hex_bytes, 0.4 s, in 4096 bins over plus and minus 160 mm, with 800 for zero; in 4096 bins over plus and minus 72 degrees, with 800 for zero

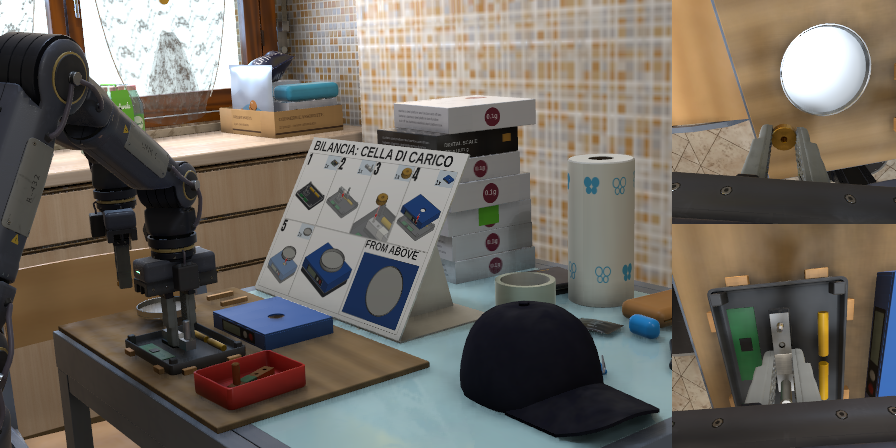R -251 431 1352, 0 100 0, 82 0 57, 15. L -370 388 1539, 0 100 0, 30 0 -95, 22. Base. Camera 465, -1 20 98, 100 5 0

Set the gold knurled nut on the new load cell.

7FF7FE80A800800800A36800800800800800800FFB800800800
